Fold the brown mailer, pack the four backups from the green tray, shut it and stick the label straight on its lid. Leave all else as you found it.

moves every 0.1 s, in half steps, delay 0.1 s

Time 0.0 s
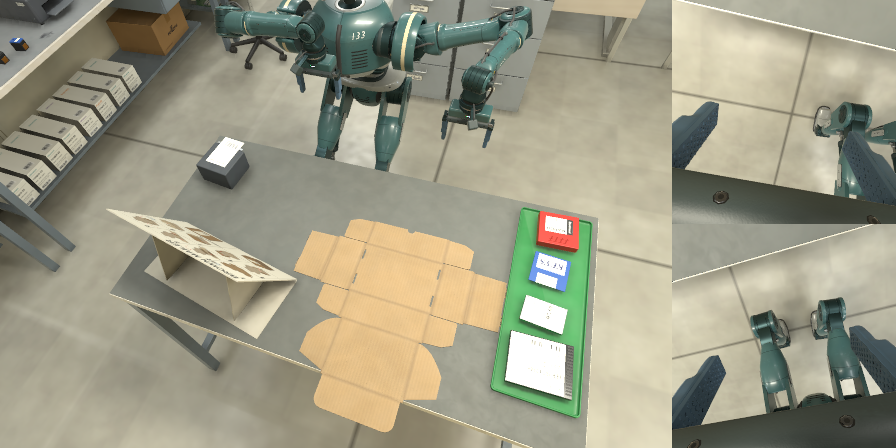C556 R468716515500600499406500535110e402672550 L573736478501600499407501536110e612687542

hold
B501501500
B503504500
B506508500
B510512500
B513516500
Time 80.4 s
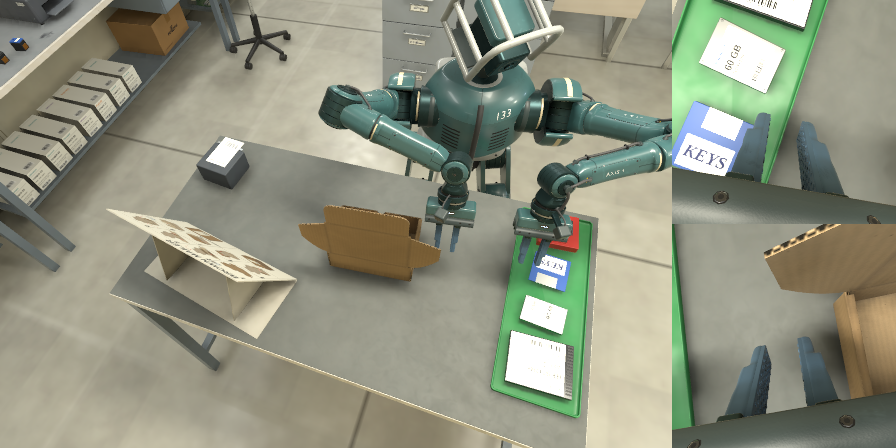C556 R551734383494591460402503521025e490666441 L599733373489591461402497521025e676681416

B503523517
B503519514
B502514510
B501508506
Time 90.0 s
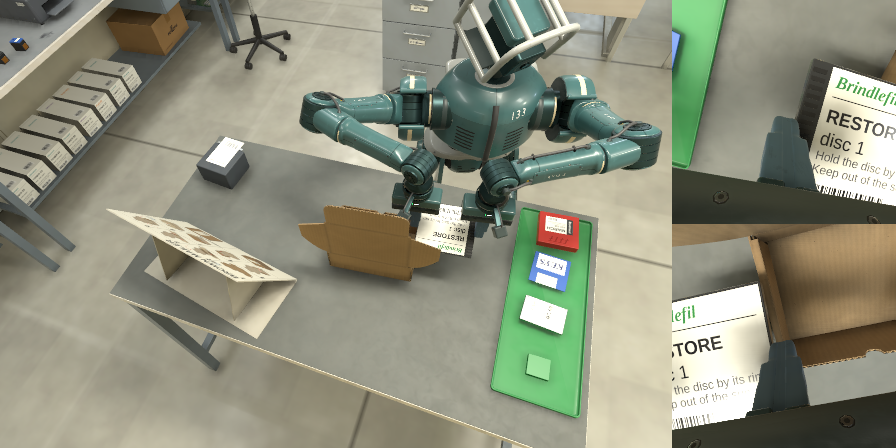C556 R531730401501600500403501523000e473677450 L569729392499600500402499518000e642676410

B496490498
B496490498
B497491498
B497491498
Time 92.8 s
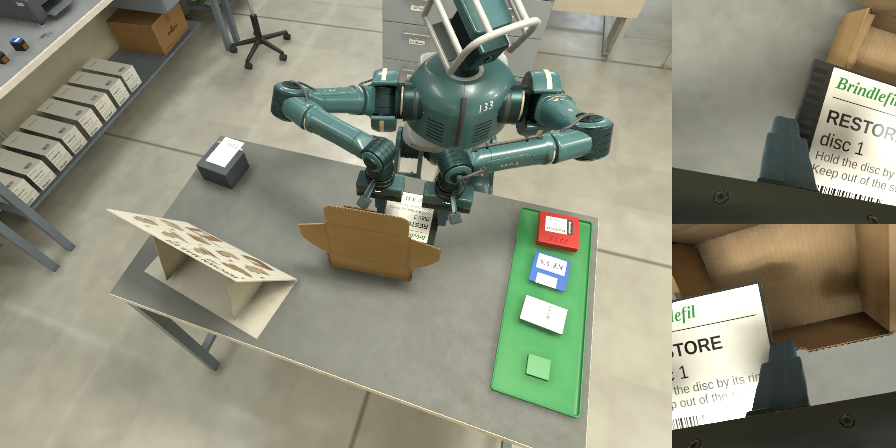C556 R510730412501600500403501526000e454677462 L548729401499600500402499520000e621676417

B497492498
B497491498
B497491498
B496491498
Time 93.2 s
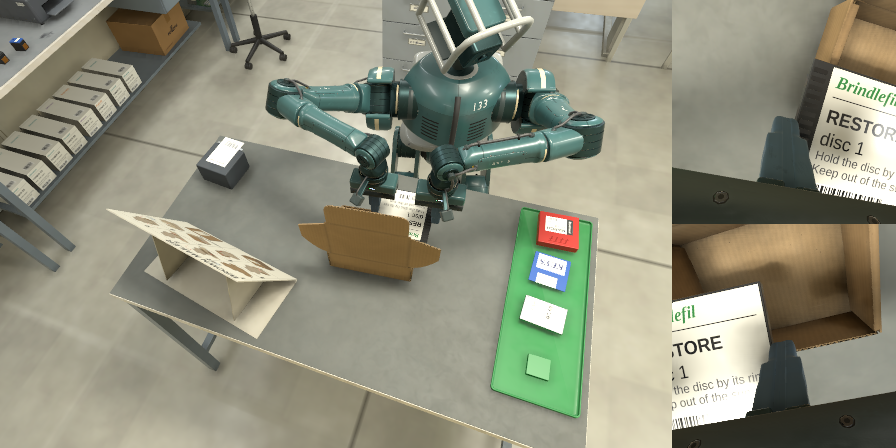C556 R506730414501600500404501526000e450677465 L544729403499600500402499521000e618676419

B496490498
B496490498
B497490498
B497491498
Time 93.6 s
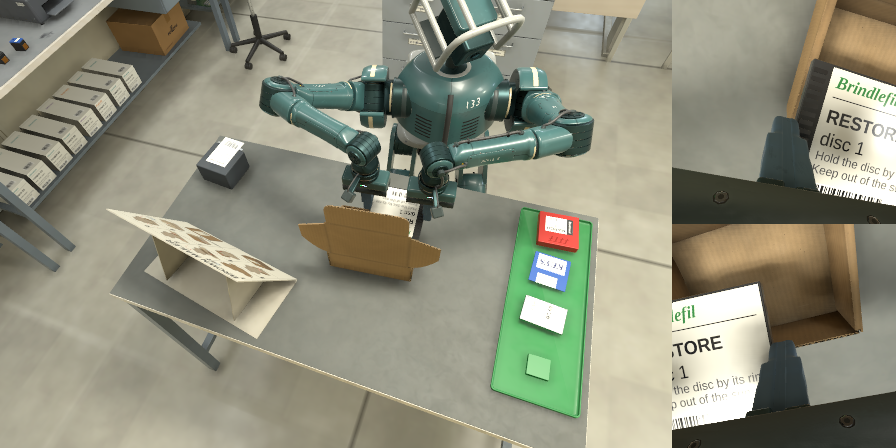C556 R501730416501600500404501527000e446677468 L539729406499600500402499522000e613676421

B496491498
B496491498
B497491498
B497492499
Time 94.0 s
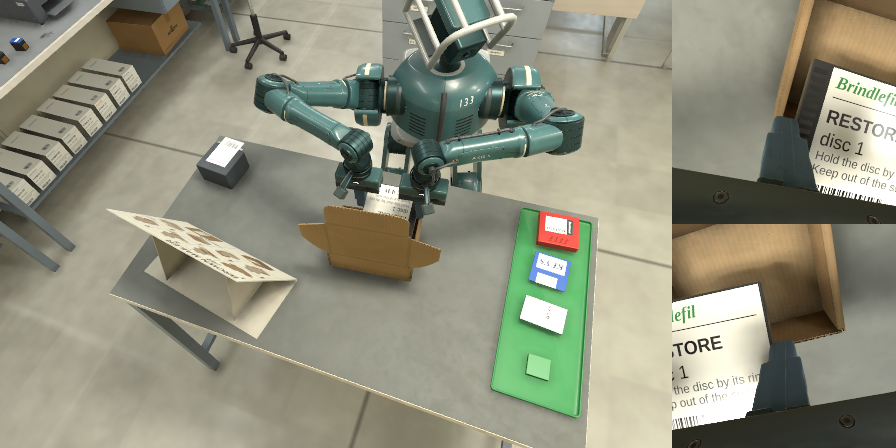C556 R497730419501600500404501528000e442677470 L535729408499600500403499522000e608676423

B497493499
B497493499
B498494498
B498495499
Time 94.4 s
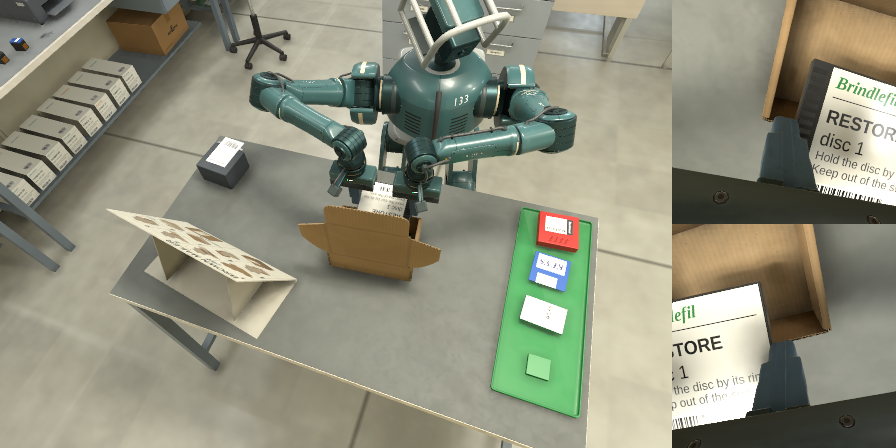C556 R493730421501600500404501528000e439677473 L532729410499600500403499523000e605676424

B499495499
B499496499
hold
B499499500
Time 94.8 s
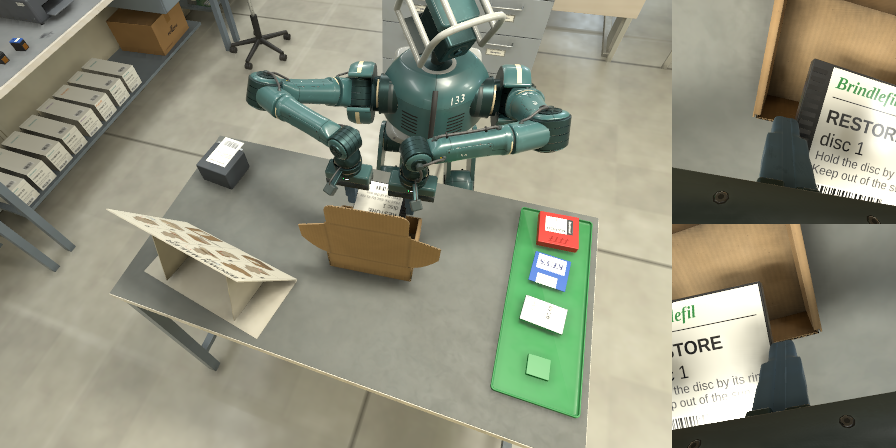C556 R491730422501600500404501528000e436677474 L529729410499600500403499523000e603676425

hold
hold
hold
R512498472 L473500486
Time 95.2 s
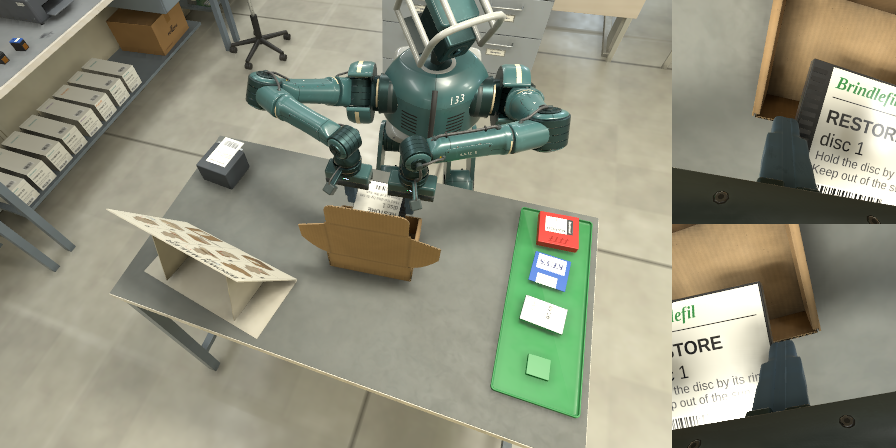C556 R491730422501600500404501528000e436677474 L529729411499600500403499523000e602676425

R504502447 L466504463
R502506436 L462508451
R502510438 L463512452
R508526456 L468528471
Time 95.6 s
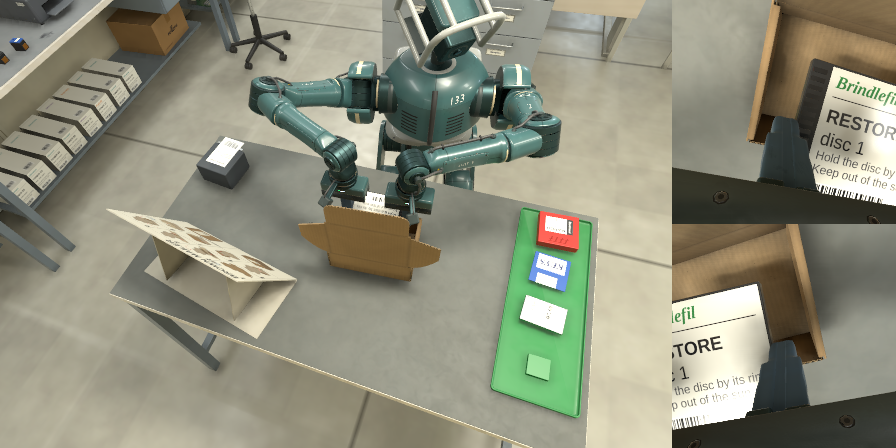C556 R488732412502600500404501528000e438678470 L526730401499600501403499523000e598679424

R513544475 L473546491
R517552487e498516492 L476556502e498524492
R519554493e497516493 L477556507e500522493
R519552495e496518491 L478552510e500524493
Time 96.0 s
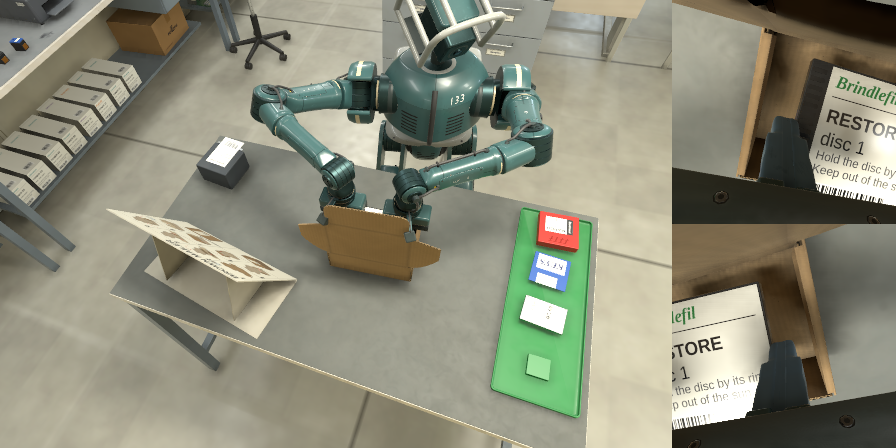C556 R487742407502600500404502528000e439681466 L525740396499600501403499523000e595685422

R519548495e498516492 L478548510
R519544495 L478546510
R521538496 L478542510
R519530495 L478532510
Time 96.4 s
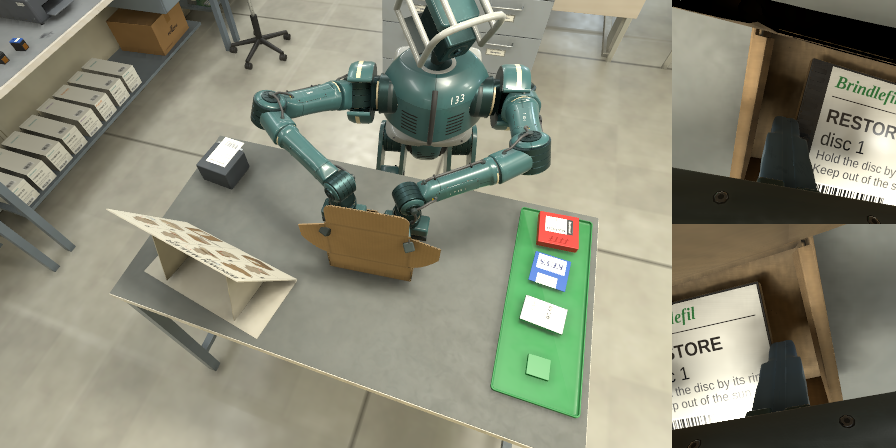C556 R487753407502600500404502528000e438685465 L525751396499600501403499523000e596689421

R519522495 L478522510
R521518496 L479518511
R521518496 L479518511
R519518495 L478520510
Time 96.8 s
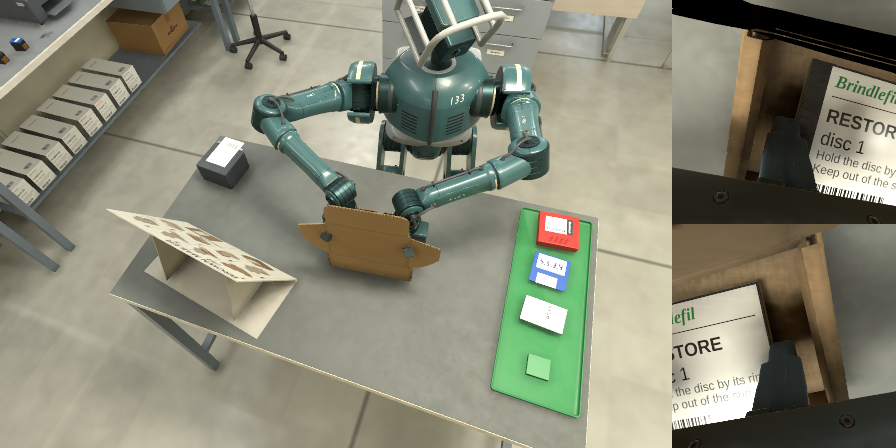C556 R487758407502600500404502528000e438688464 L525756396499600501403499523000e596693420

R519522495 L478524510
R520524494 L476526509
R520520494 L478522510
R521512496
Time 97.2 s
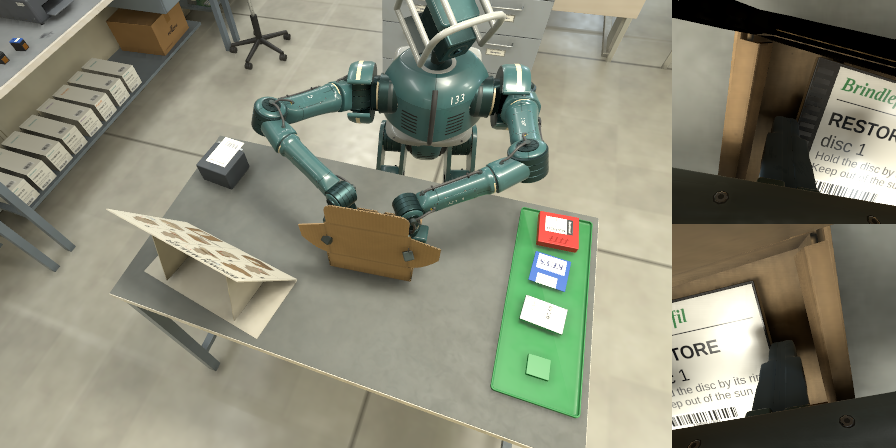C556 R487762407502600499404502528000e438689463 L525761396499600500403499522000e596695419

R521506496 L478506510
hold
hold
R508500498498496492500 L488502509504504509500
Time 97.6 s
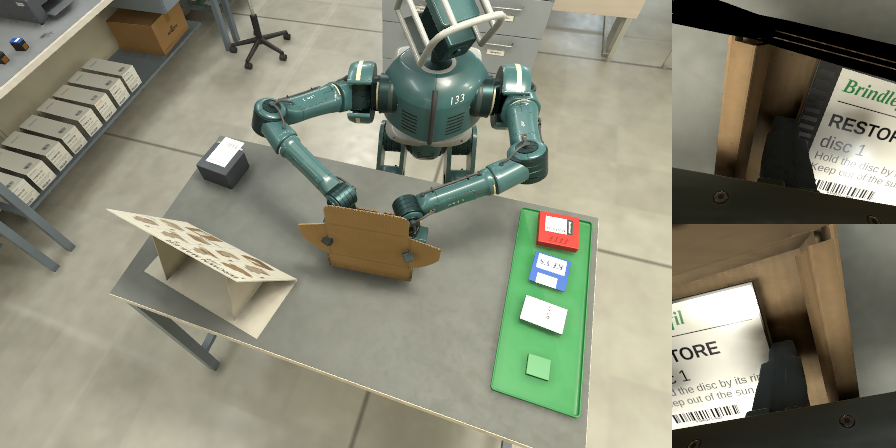C556 R487763407502600499404502528000e438690463 L525762396499600500403499523000e596696419

R500496500 L498502508
R495486501500496493500 L506494506503504507500e517492499
R492472502 L509480501
R495450501 L505452499
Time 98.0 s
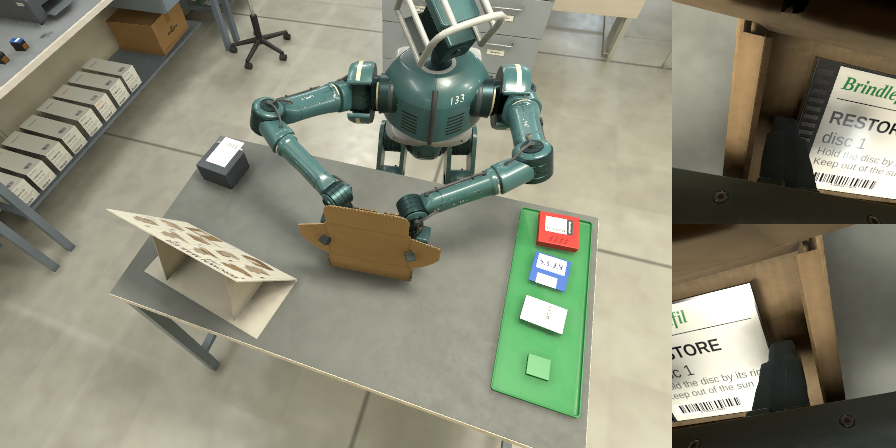C556 R486761407505600498403505525000e436690464 L526761397495600501403495525000e598695419

R497430501e502472513 L503430499
R499420502e506466513 L503420499
R500420500e508468510 L500420500
R500430500 L500430500
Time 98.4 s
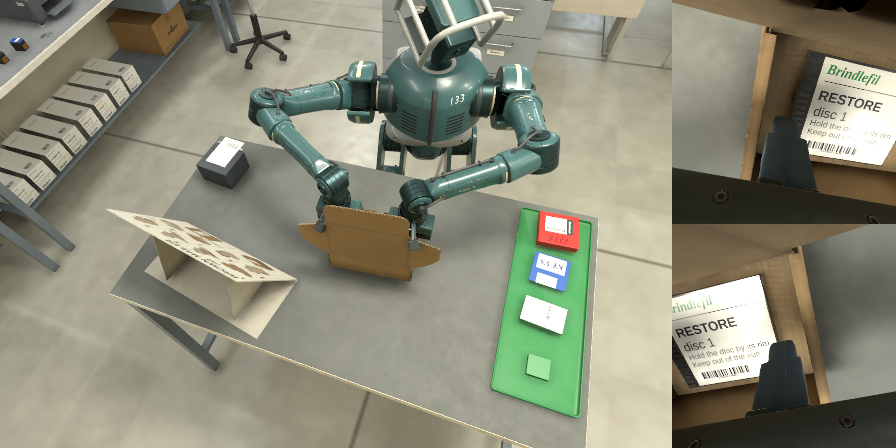C556 R485746407506600498403506526000e436685467 L527746397494600501403494525000e600689420

R499446502 L500446500
R502472501 L500472500
hold
hold
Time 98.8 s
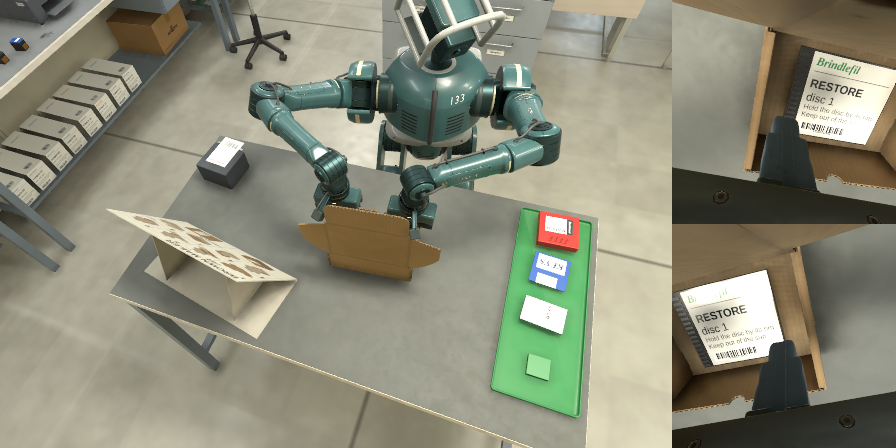C556 R485736407506600498403506526000e437681469 L527736397494600501403494525000e599684422

hold
hold
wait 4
R487494499498498499500 L530500504500500500540
R473486498498496499500 L562500509501500498540e563488501
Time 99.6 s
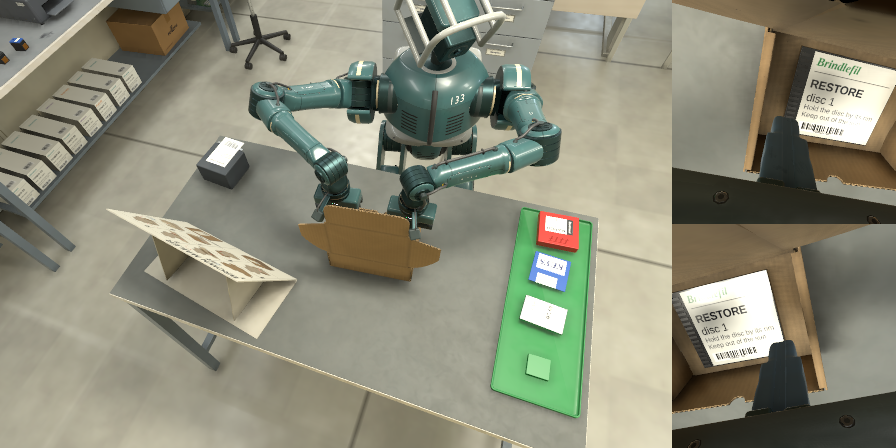C556 R485736407506600498403506525000e437681469 L527736397494600501403494525000e599684422

R463478499497494498500 L589498514499500497540e588486504
R454476498495494497500 L606498517499502497540e606490510
R449474495495494497500 L615498518500502500540e612496519
R451472496497494498500 L617500519501502498540e610500527
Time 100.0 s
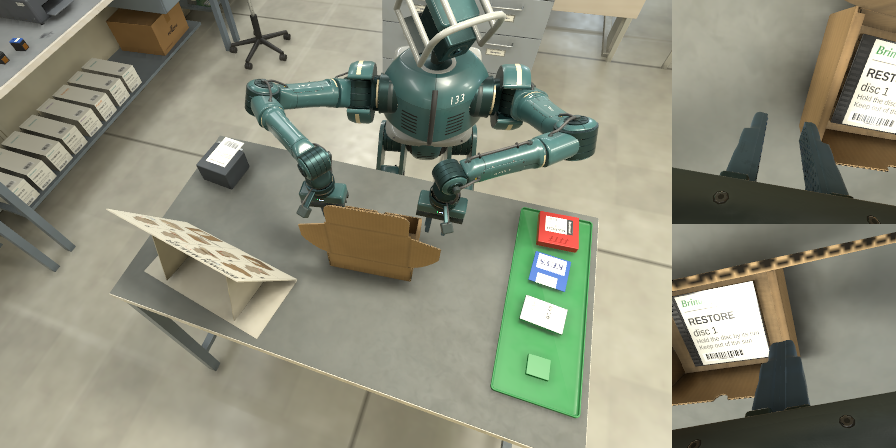C556 R476731407507600496403508521000e434682473 L548736400495600501404495526034e618682423

R451472496497496498500 L617500519499500497540
R452474494495496497500 L617498519499500497540
R456478492497496498500 L617498519502502497540
R461480488497496498500 L617500519502502497540
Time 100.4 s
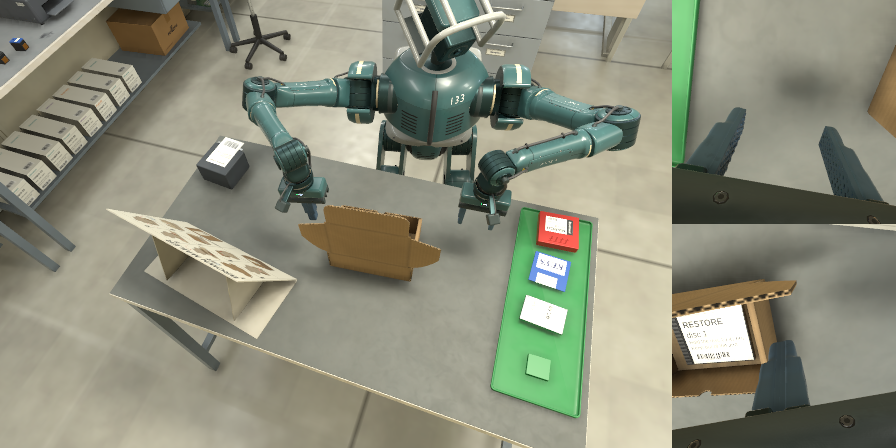C556 R465725405510599493402511517000e431683478 L574736405496600500404496527070e642683430

R465484484497496498500 L617500519499500497535e591520562
R467486480498496499500 L619498520499500497500e586522571
R472488476498496499500 L620498519502502497500
R473490475498498499500 L620500519502502497500
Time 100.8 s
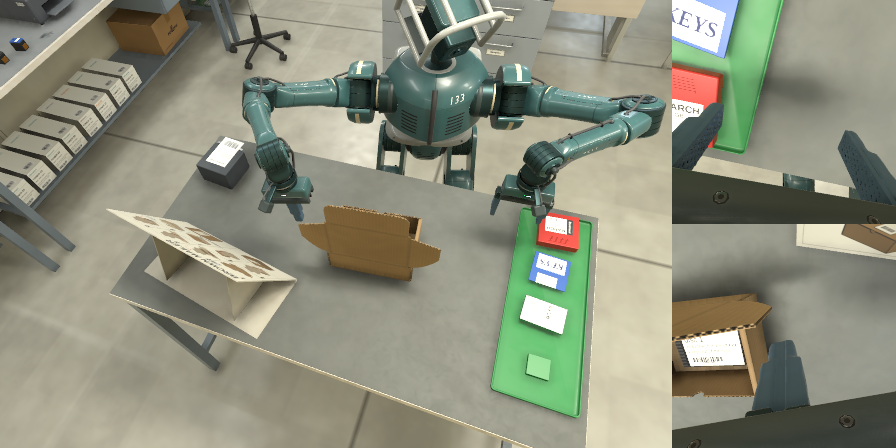C556 R457722401512599491402513514000e431684477 L600736410497600500404497527106e663688444

R472488476498498499500 L619500520
R474488477 L617500519499500497500
R477490479497498501500 L604510514500502496500
R480492483497498501500 L585524507
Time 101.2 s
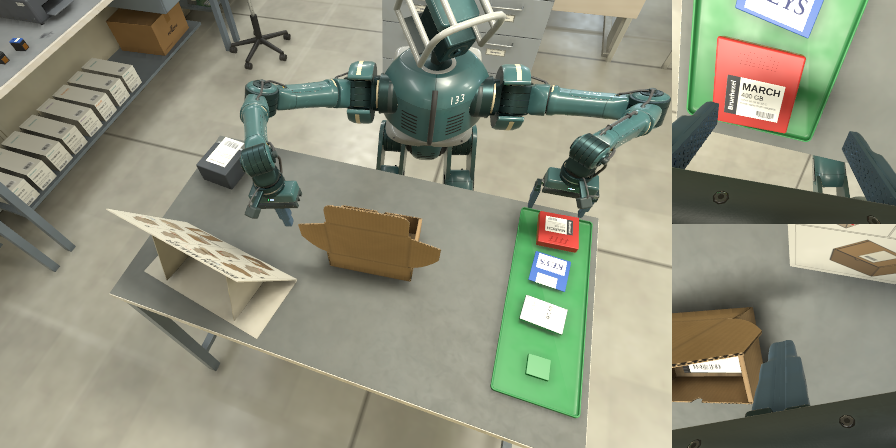C556 R451719396513599490402514512000e433683474 L625737414498600500404499528110e678699461

R487496490 L549538497
L515544490
L501528494
L499508497
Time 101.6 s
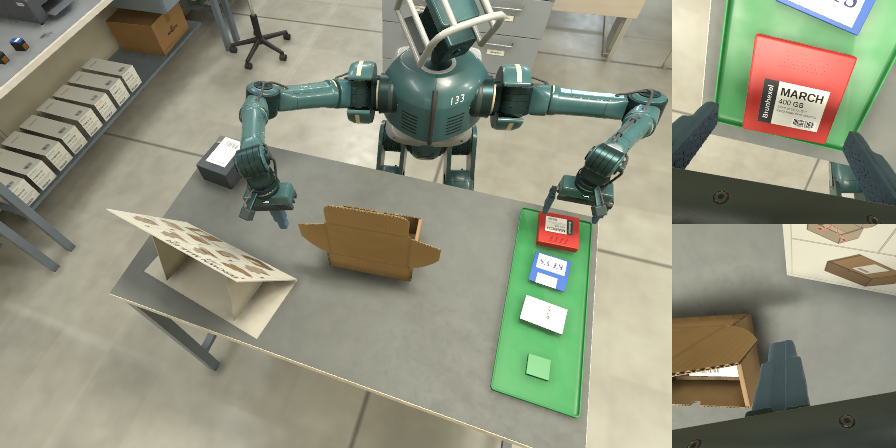C556 R449718394513599490402514511000e434683472 L633745413500600500404499529110e681705468

hold
hold
L490522494500498500500
L480546486
L484550488
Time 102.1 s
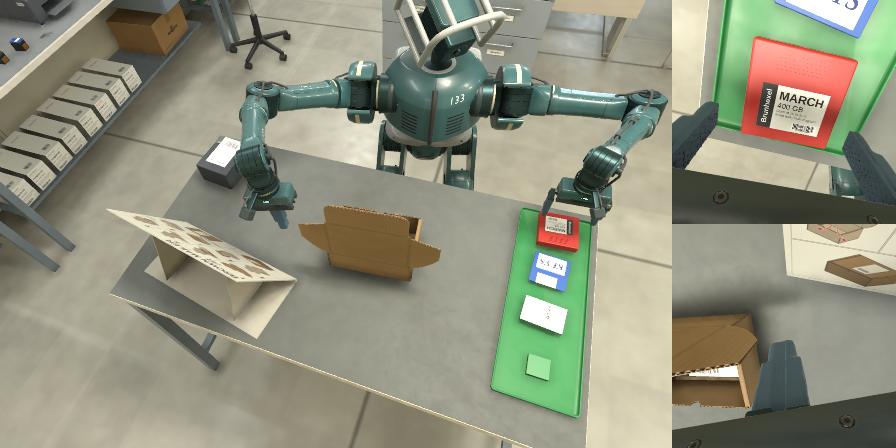C556 R449718394512599489402514511000e434683473 L632747413500600500404500528110e681705467

L491544495498500499500e498498496
Re502494501 L497542498
L498536499
L500522500
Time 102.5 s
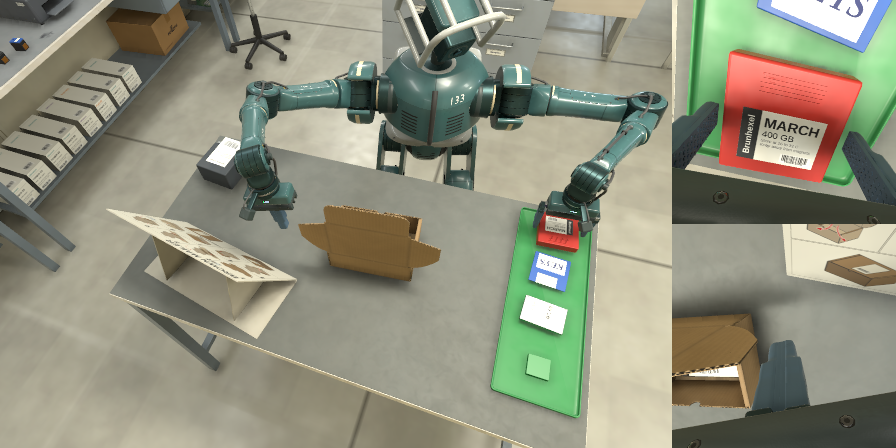C556 R449718394512599489402514511000e434683473 L630757411500600500404500528110e680705465

hold
hold
L502500501500500500485
hold
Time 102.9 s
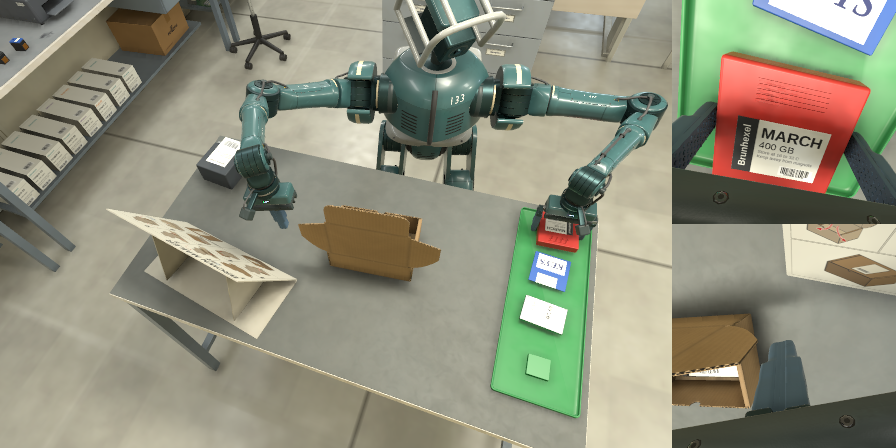C556 R449718394512599490402514511000e434683473 L630760411500600500404500528110e680706465

L500500500
hold
hold
L500500500500500500493
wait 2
L498474499
L494446499
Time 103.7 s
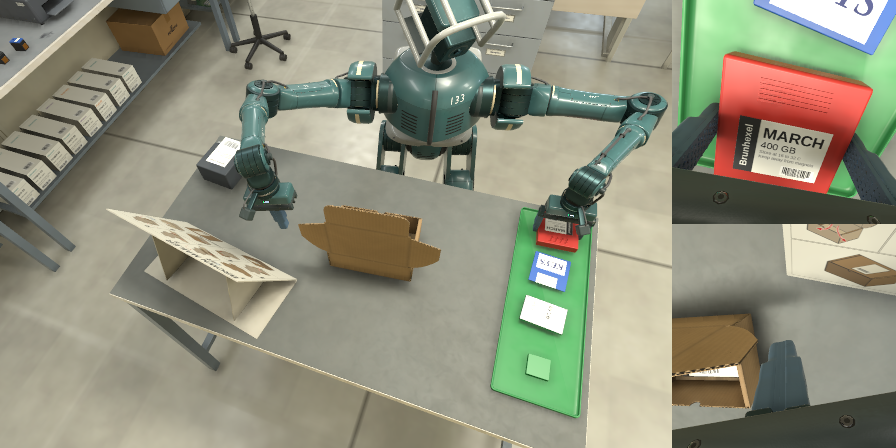C556 R449718394512599490402514511000e434683473 L630760411500600500404500528102e680706465

L482424499
L466414498500498500500
L441422497
L417440494
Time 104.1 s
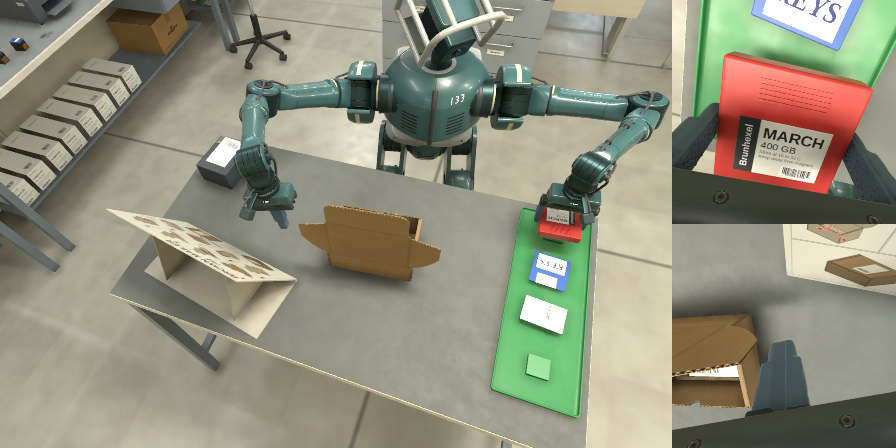C556 R449718394512599490402514511000e434683473 L627748411500600500404500528102e679701462

L396466493e449450434
L382488494e437450429
L378498494499500502500e426454429
L376498493
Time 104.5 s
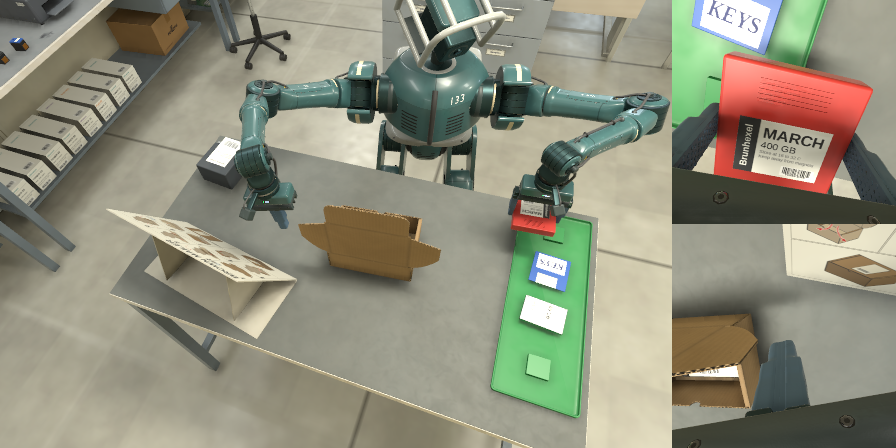C556 R449718394512599490402514511000e434682473 L605737409501600500404501527102e667691448

L378498494
L379498492499498502500
L378498494e400476449
L378498494e393478456
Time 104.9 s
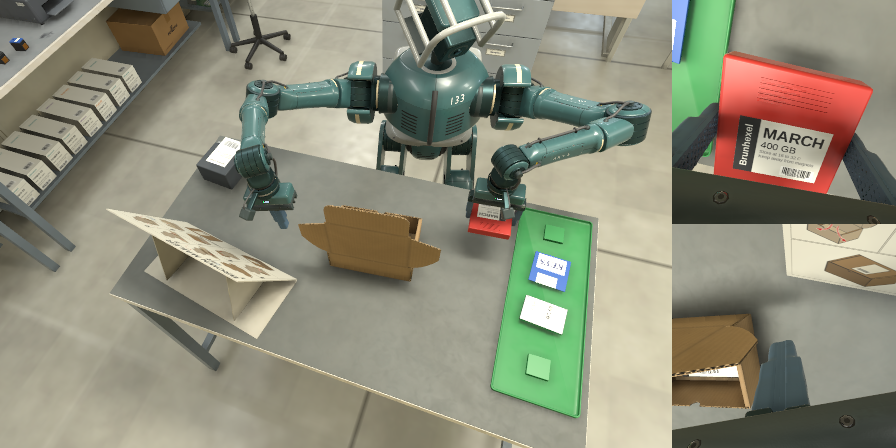C556 R449718394512599490402514511000e434683473 L578736408501600500404501527102e647683433

L379498492e391484464
L379498492e388490472
L378498494e386496480
L378496494499498502500e382500490
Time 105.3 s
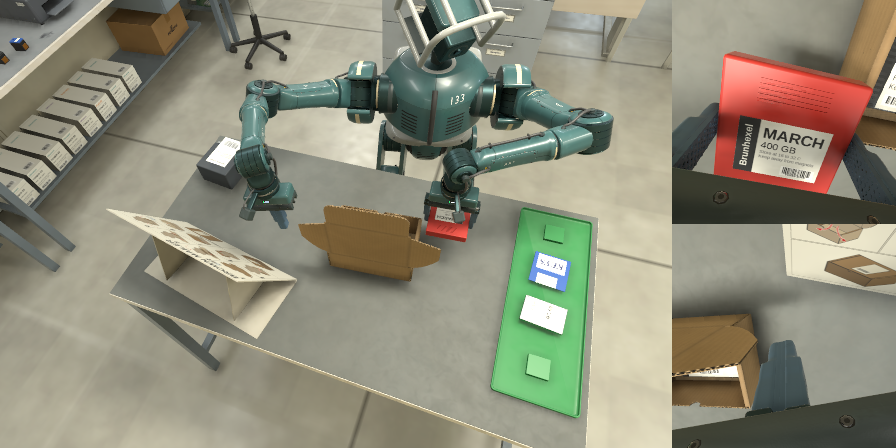C556 R449718394512599490402514511000e434682473 L551736406501600500403501526102e622680425

L379496492e382506499
L379498492e379514506
L381500491e380518516
L393506491e387522525
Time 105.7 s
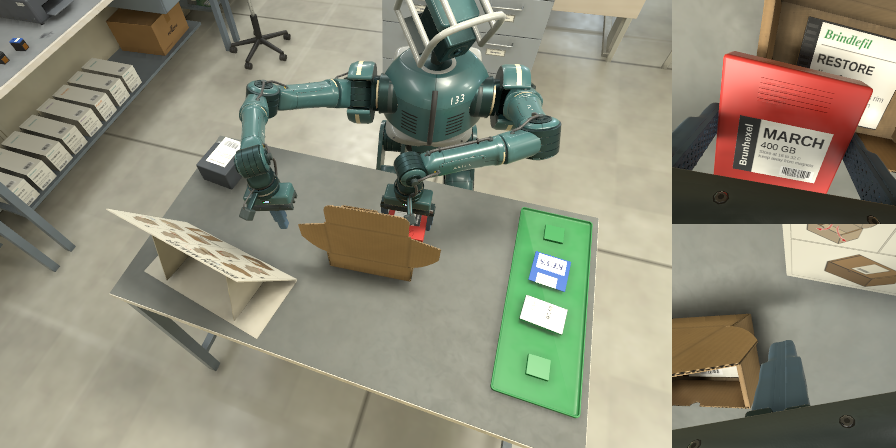C556 R449718394512599490402514511000e434683473 L524735405501600500403501525102e595681424

R500500500 L424530491499498502500e419530519
L460556490e457536505
L484570488499500502500e485538493
L496574491e497536489
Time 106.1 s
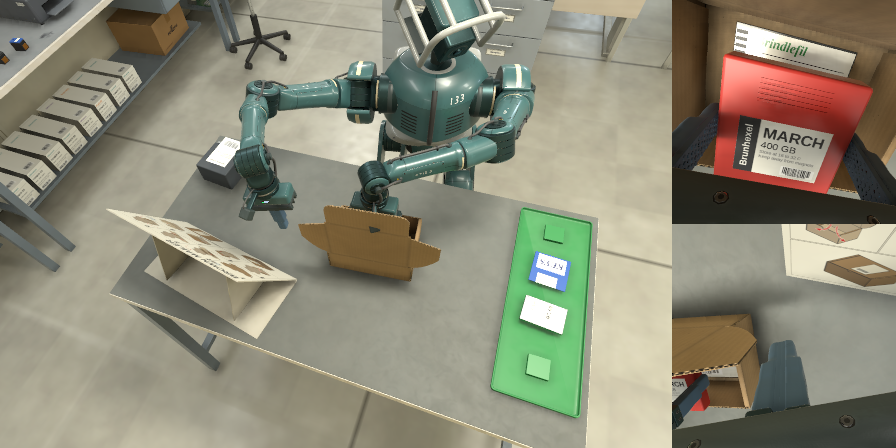C556 R449718394513599490402514511000e434683473 L506742403500600500403500524102e576687428

L500562493
L501548494
L500536496
L501528498
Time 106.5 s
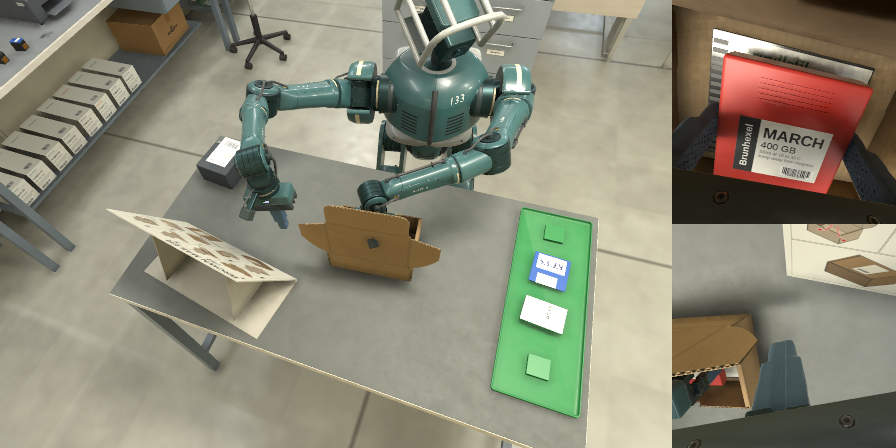C556 R449718394512599490402514511000e434683473 L505756402500600500403500525102e576695426

L500514500
L500504500
hold
hold
L500498500500500500510
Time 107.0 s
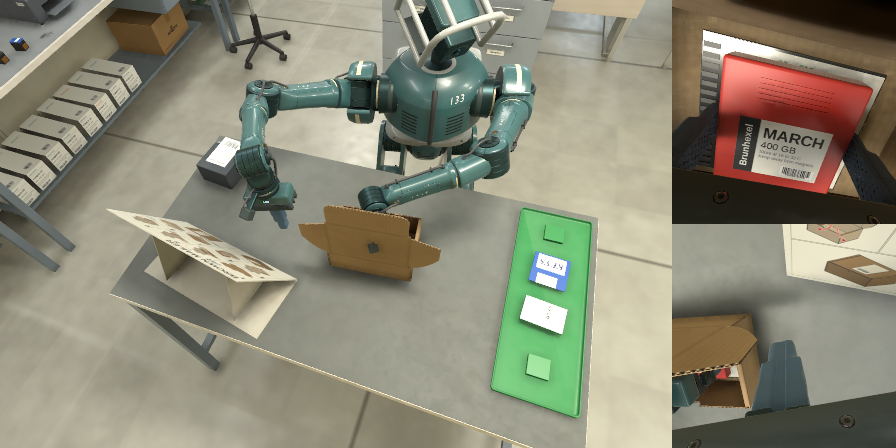C556 R449718394512599490402514511000e434683473 L505760402500600500403500525102e576697425

L500494500
L500484500
L500472500
L502448501
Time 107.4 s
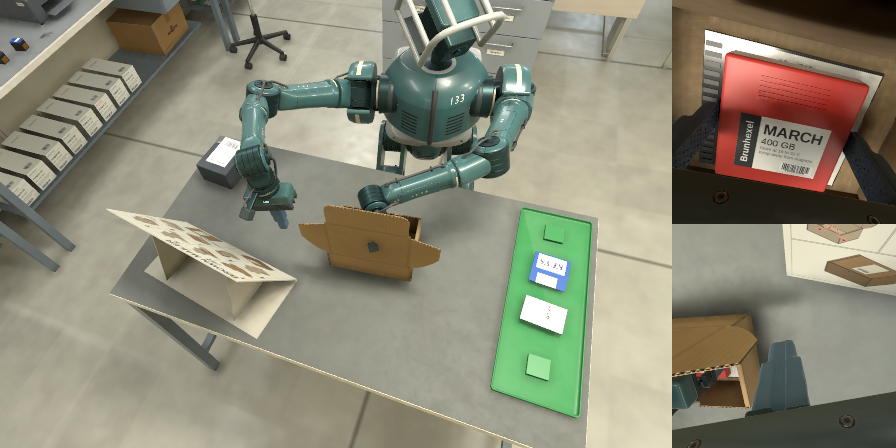C556 R449718394512599490402514511000e434683473 L505758402500600500403500525110e576696425

L502424504e503458511
L505414503e505452515
L519418500
L556446489500504500500
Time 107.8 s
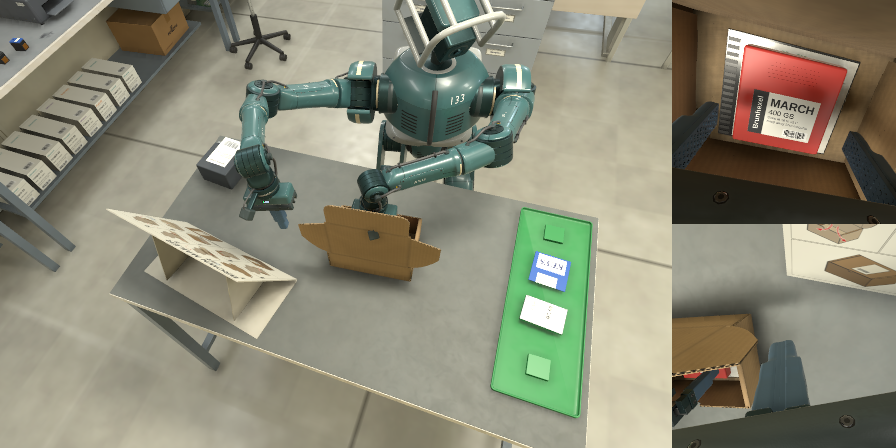C556 R449718394513599489402514511000e434683473 L506743402500600500403500525110e576688427

L593476481500506500500
L611494476500506500500e611482476
L615500472e608488484
L614500466501506498500e602498489
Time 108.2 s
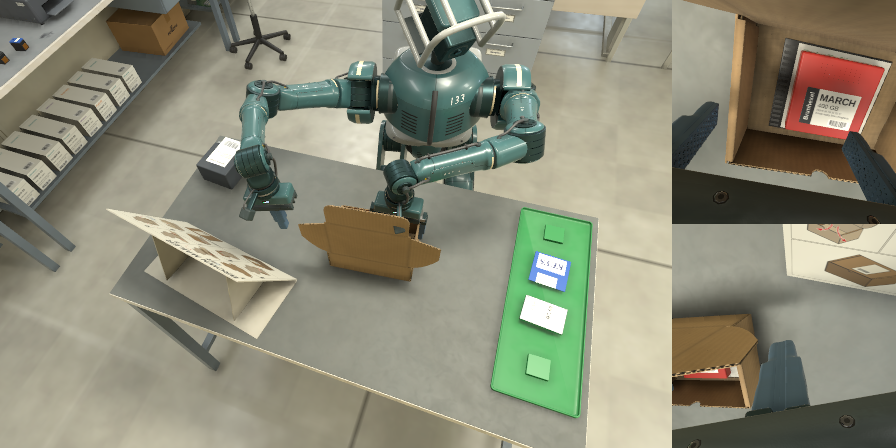C556 R449718394513599490402514511000e434683473 L524735399500600499404500528110e594683423

L611502460501506498500e594504496
L608502453501506498500e582506500
L607500448501506498500e577510504
L606500445501504498500e569512506
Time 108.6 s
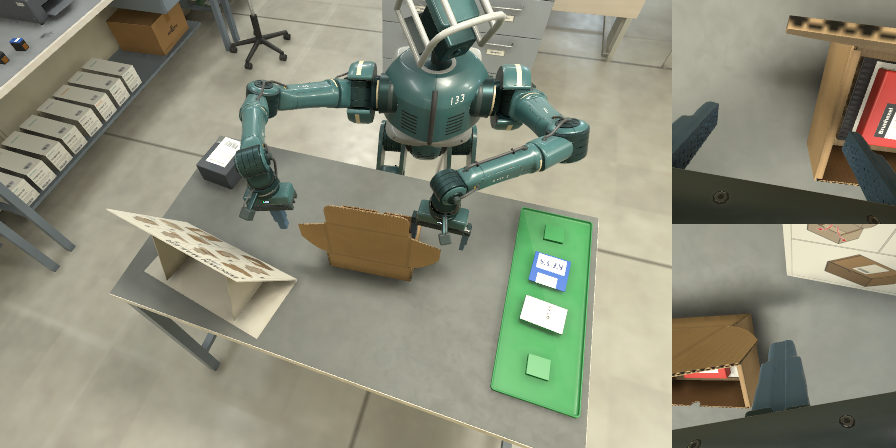C556 R449718394513599490402514511000e434683473 L549736390500600499405500532110e616683422

L604502444501504498500e560514508
L602502443500506500500e553514509
L602500443500506500500e548512510
L602500443500506500500e540510510
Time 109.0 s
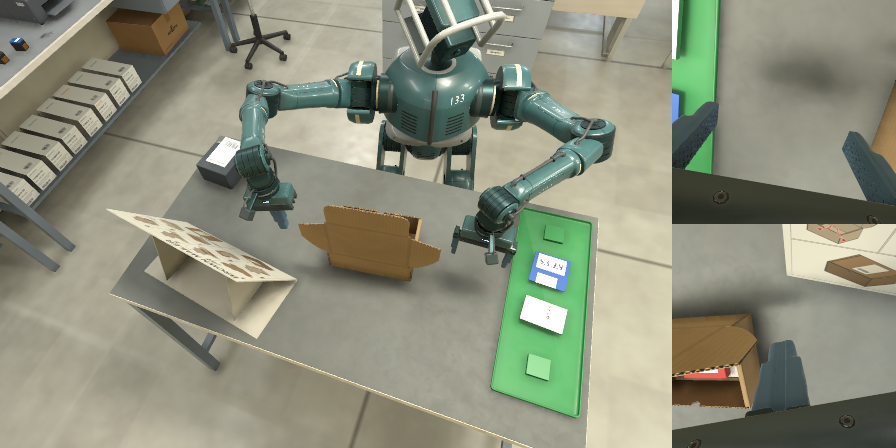C556 R449718394513599490402514511000e434683473 L569736379500600500407500536110e630686424

L602500443
L602502443499504497500
L600504443499506497500
L589512446500506500500
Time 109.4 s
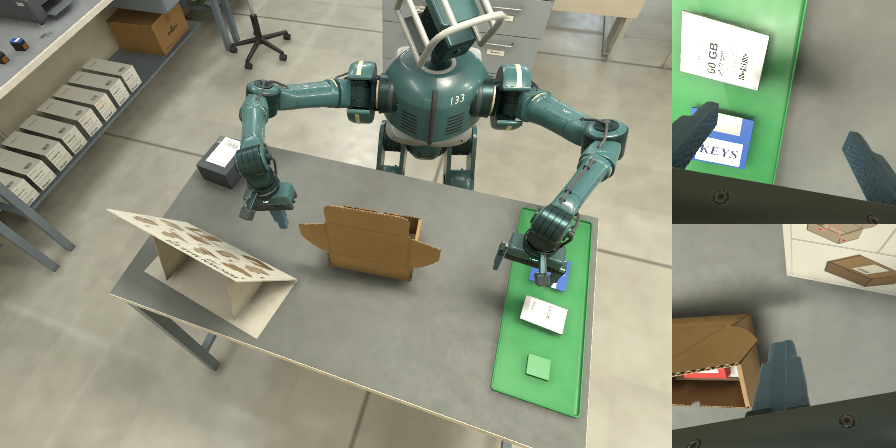C556 R449718394512599489402514511000e434683473 L595736365500600500408500540110e637689425

L571524452500504500500
L539538467
L506544483
L495528492
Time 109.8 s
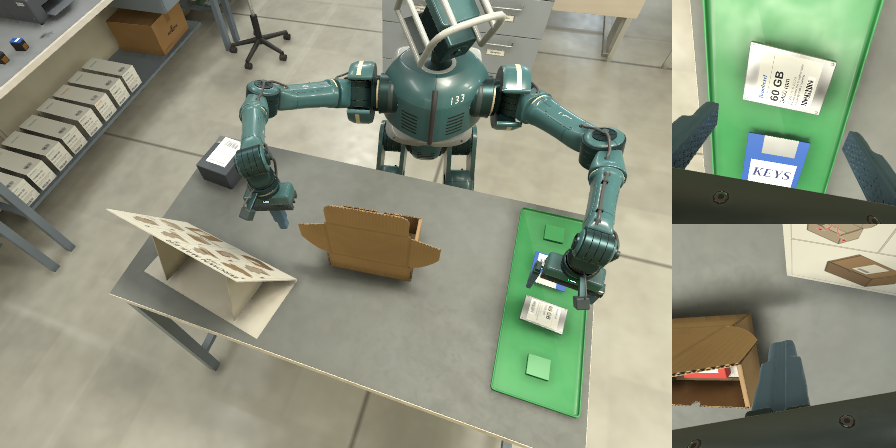C556 R449718394512599490402514511000e434683473 L610741355499600501410499543110e637694424

hold
L498500499
Le497492501
hold
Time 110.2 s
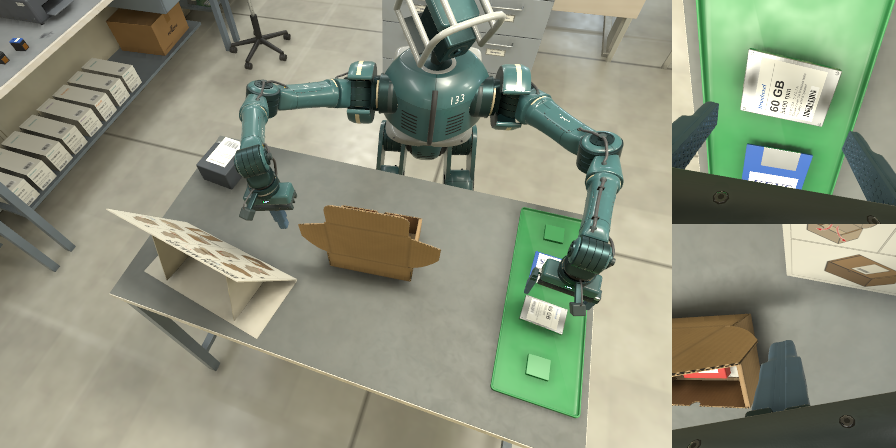C556 R449718394512599489402514511000e434683473 L610745354500600500410500543110e637696423

hold
L494524491
L487550483
L488558481
